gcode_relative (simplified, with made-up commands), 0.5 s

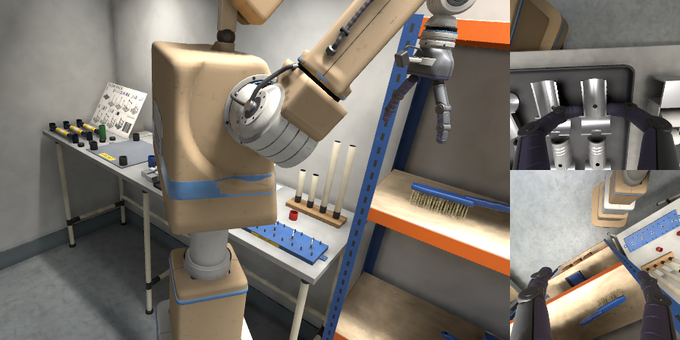R 364 -187 532, 0 0 -100, 0 100 0, 126, tips 0 -74 146, 0 74 147. L -23 652 11, 0 0 -100, -55 83 0, 31, tips 0 24 131, 0 -23 131. Base. Camera -172 -676 670, 35 85 -39, 94 -34 10

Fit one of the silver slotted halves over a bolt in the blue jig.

T2 G91 G1 X-0.1 Y0.1 Z4.5 A0.0 B0.0 C0.0 S12.3
T2 M100 (thumb) 0.0 -2.0 -2.3
T2 M100 (index) 0.0 5.1 -1.9
